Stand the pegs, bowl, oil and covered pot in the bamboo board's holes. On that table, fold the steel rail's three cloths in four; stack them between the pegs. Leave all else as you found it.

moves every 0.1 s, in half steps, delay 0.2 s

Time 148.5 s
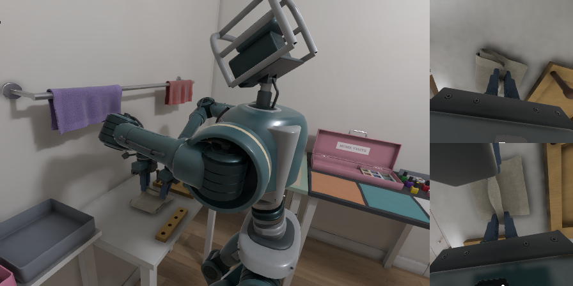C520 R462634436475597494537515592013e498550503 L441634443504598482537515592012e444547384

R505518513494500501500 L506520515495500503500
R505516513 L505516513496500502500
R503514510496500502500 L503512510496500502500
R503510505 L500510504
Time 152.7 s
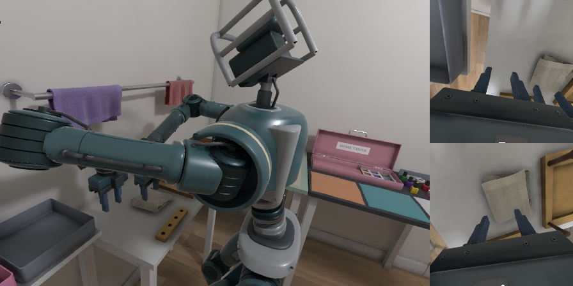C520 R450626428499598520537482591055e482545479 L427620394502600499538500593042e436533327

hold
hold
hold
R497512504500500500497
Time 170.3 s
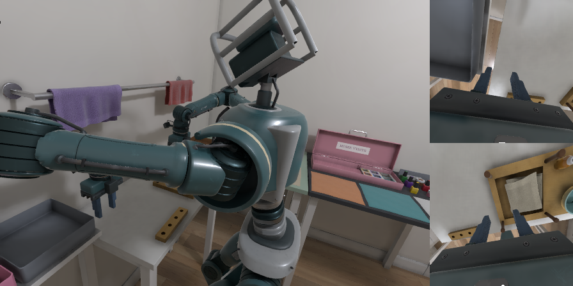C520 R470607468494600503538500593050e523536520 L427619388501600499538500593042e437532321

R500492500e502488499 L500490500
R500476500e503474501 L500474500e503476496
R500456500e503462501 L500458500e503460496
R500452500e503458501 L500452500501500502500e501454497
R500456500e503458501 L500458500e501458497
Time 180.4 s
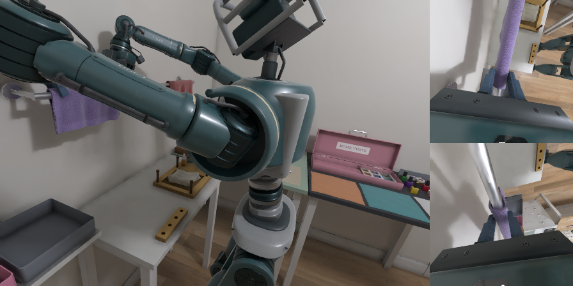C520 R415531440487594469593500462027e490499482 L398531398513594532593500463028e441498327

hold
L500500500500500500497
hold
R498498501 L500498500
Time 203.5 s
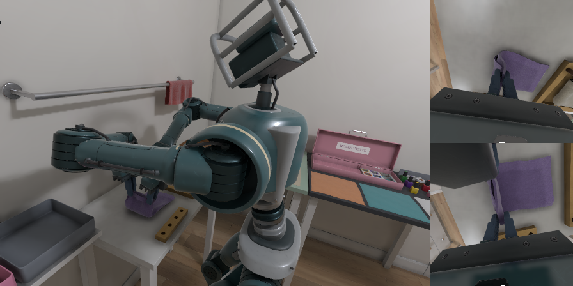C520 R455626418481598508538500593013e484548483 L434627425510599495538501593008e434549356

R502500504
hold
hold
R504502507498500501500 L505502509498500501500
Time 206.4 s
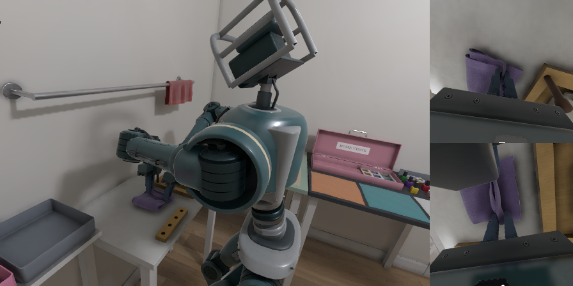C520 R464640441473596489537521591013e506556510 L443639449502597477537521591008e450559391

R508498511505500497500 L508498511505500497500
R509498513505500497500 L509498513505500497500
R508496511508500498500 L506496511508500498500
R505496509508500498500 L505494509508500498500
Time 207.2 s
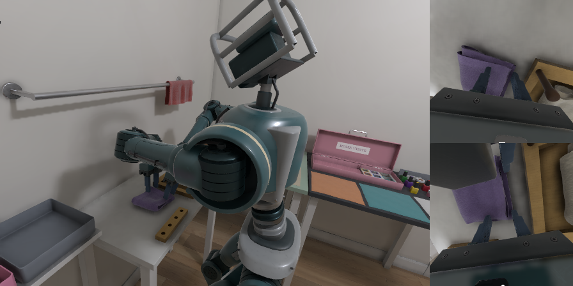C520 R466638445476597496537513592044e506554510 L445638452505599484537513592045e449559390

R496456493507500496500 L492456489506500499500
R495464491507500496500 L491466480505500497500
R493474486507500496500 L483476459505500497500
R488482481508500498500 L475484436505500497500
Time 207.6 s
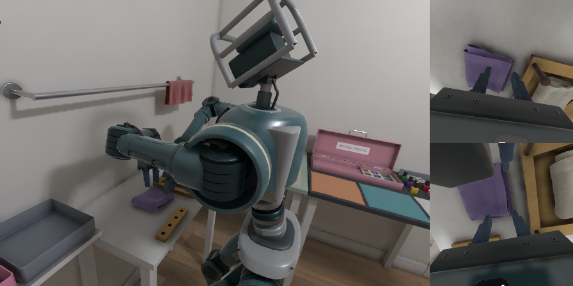C520 R466631444478598501538507592044e503549508 L445630451506599489537508592045e445554385

R488486477508500498500e469486467 L467488416505500497500
R487490475507500496500e467486463 L461490405505500497500e465482399
R487492475509500495500 L461488401504500498500
R484494474509500495500 L464484406504500500500
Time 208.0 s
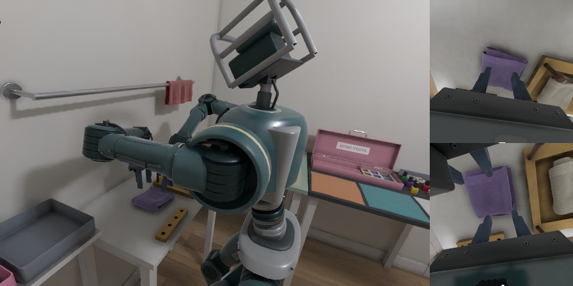C520 R464627440480598506538502593044e498545503 L440627439508599493537503593045e437551370

R485502476507500492500 L471488411503500501500
R482500478506502490500 L475480418503500505500
R481502481506502490500 L484476423502500508500
R477502483506500490500 L490474421502500508500
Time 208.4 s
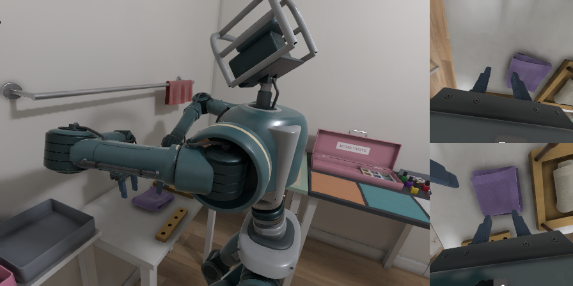C520 R461625435484598512538495592044e491544495 L432624419509600497537500593045e433547349

R473504483505500488500 L496472420502500508500
R469504485507500487500 L500472423501500506500
R467506486508500489500 L502476436503500505500
R466508486506502490500 L503482453502500504500
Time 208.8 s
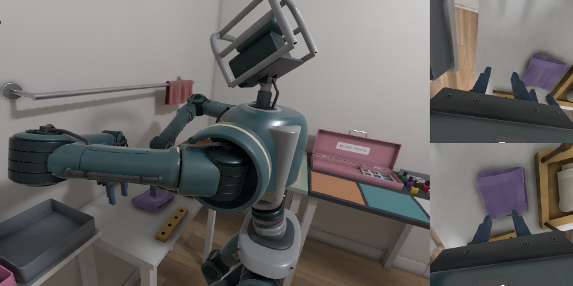C520 R456626431492598517538488592044e486545488 L430618402503600499537500593045e434542331

R471508488504502491500 L503490476
R478506493503500494500
R487504498
hold
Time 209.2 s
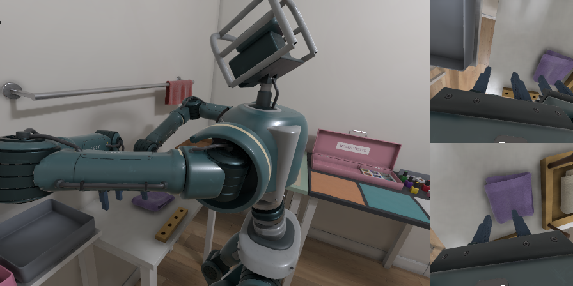C520 R449627428500598521537480591044e482547479 L431614392500600501537499593045e437540319

hold
hold
R499510503500500500503
R496522505
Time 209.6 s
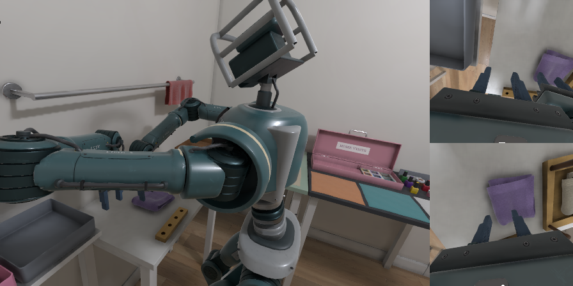C520 R448628428501598522537479591044e481548478 L431614392500600500537500593045e437540319

R495536507
R495542507
R497540506
R497534504
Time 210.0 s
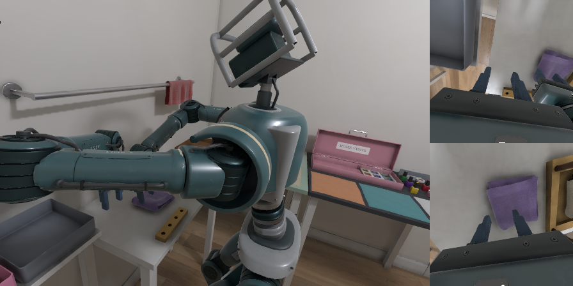C520 R447633429502598522537479591047e481550477 L431614392500600500537500593045e437540319

R498526501
R500524500
R500520500500502500500
R500516500
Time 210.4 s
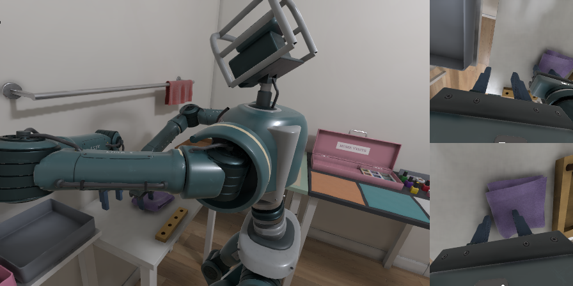C520 R447640430501598522536479591047e481555477 L431614392500600500537500593045e437540319

R500510500
R500506500
hold
hold
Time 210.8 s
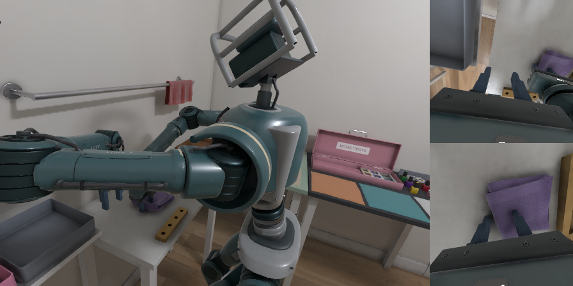C520 R446643430502597522537479590047e481557476 L431614392500600500537500593045e437540319

R501502502498500501495
R503502505
R502500508
R503500505500500500495
R503502505
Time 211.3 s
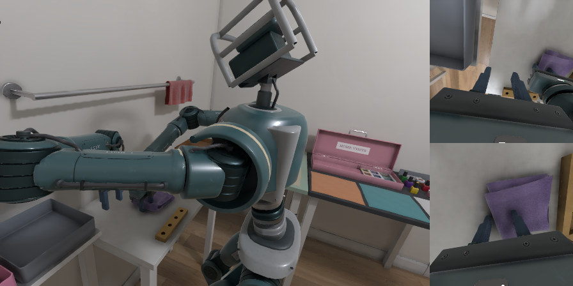C520 R447643430501598522537479590042e482557476 L431614392500600500537500593045e437540319

R503502505500500500495
R503500505
R503500505500500500495
R503500505
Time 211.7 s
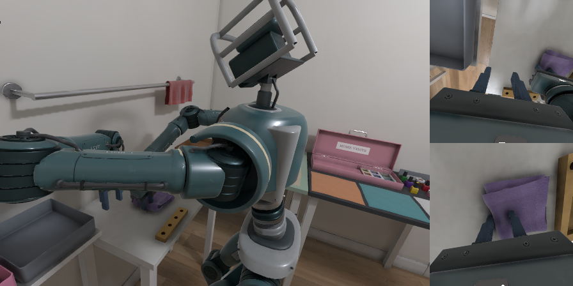C520 R447643432501597522537479590032e482556477 L431614392500600500537500593045e437540319

R503502505500500500495
R502502508
R502502508500500500495
R503502505
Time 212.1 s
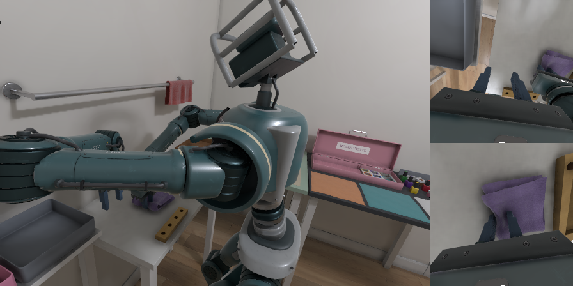C520 R447642432501597522537479590024e482556478 L431614392500600500537500593045e437540319

R501502502498500501495
R501502502
R500502500499500498495
hold
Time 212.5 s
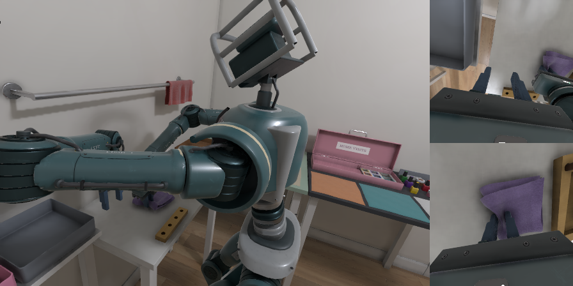C520 R448642433501597522537479590017e483556479 L431614392500600500537500593045e437540319

R502504499500500500495
hold
hold
R500500500497500499500
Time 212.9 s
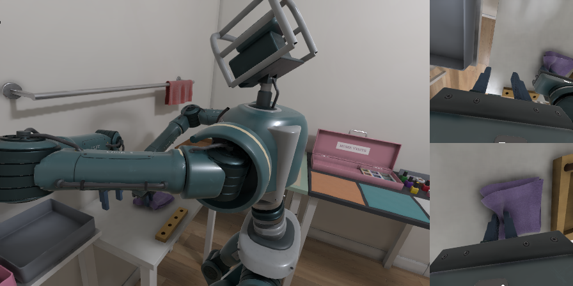C520 R448642433501597522537479590013e483556479 L431614392500600500537500593045e437540319

R503494501497500499497
R505486504496500500497
R506478508494498501497
R507470512494498501497
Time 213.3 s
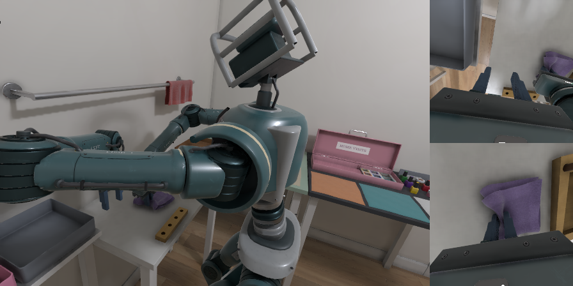C520 R448641434501598522537479591012e483555480 L431614392500600500537500593045e437540319

R510468515496500502497
R511464517496500502500
R514460518495500503500
R516456521494500501500
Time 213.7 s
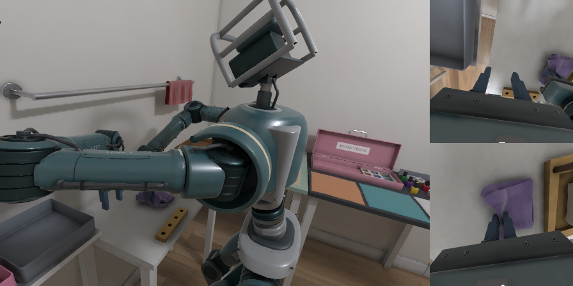C520 R450636436500598518537483591011e485551485 L431614392500600500537500593045e437540319

R518454522494500501500
R519452524494500501500
R520452525495500503500
R521454527495500503500
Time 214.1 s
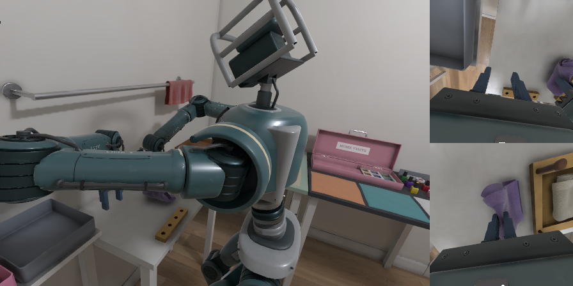C520 R453627440499599514537488592011e490546493 L431614392500600500537500593045e437540319

R521454527
R519452528496500500500
R519450528
R520452530498500501500
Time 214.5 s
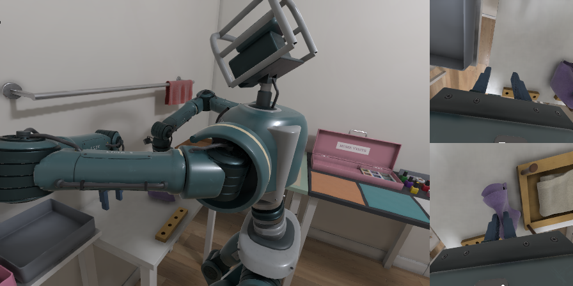C520 R457617446497599510537492592010e497540502 L431614392500600500537500593045e437540319

R521456532498500501500e541470530
R520466534
R521474536498500501500
R524484542500500500500
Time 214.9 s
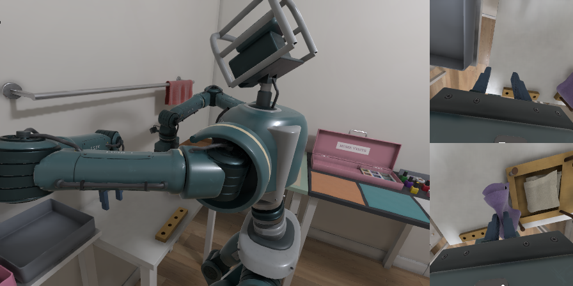C520 R461607452496600508537494593010e505535508 L431614392500600500537500593045e437540319

R524490546504500498500
R525494552505500497500
R524496555505500497500
R525496557505500497500
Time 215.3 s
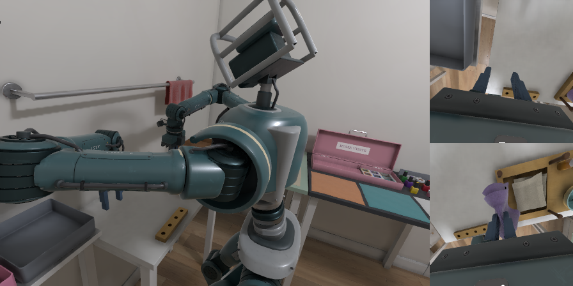C520 R466603461496600509537494593010e514533514 L431614392500600500537500593045e437540319

R525496557505500497500
R524496553505500497500
R522498550505500497500
R520500546507500496500e533496512
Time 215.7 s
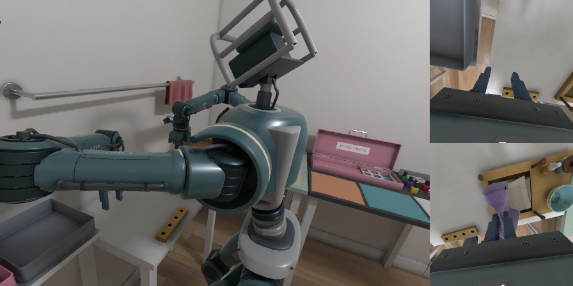C520 R472602473498599512537490592010e524534520 L431614392500600500537500593045e437540319

R518502543508500498500
R517502541508500498500
R516504539507500496497
R513504538507500496500
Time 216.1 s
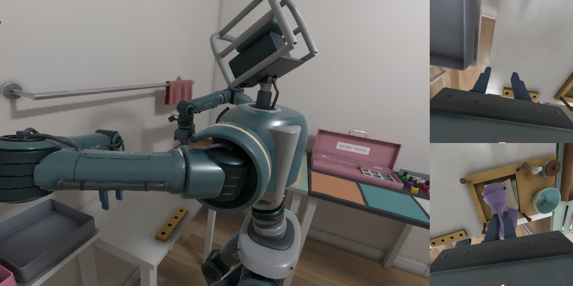C520 R476602482499599516537485592010e532534523 L431614392500600500537500593045e437540319

R512506536510500497500
R514506535510500497500
R514508531507500496500
R510508524505500497500
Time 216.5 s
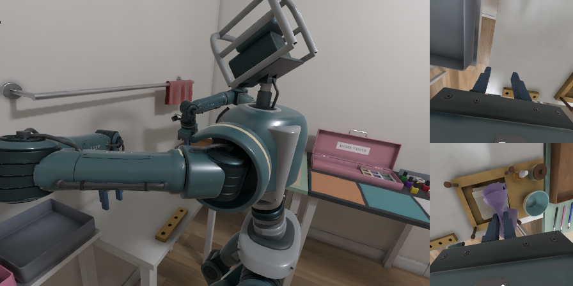C520 R479603491501598522536479591010e537535524 L431614392500600500537500593045e437540319

R507506517
R502502508504500498500
hold
R500500500
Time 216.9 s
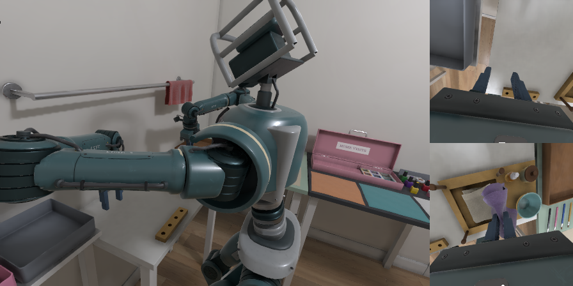C520 R481604496503597525536475590010e540536525 L431614392500600500537500593045e437540319

hold
hold
hold
hold
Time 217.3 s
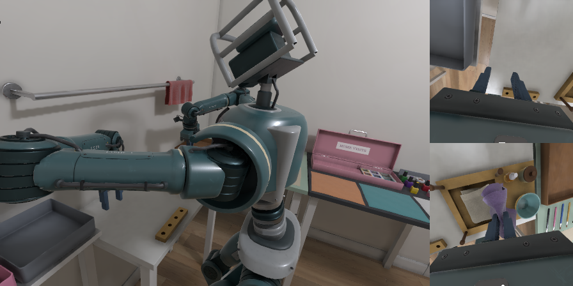C520 R482604496504596526536474590010e539536525 L431614392500600500537500593045e437540319

hold
hold
hold
hold
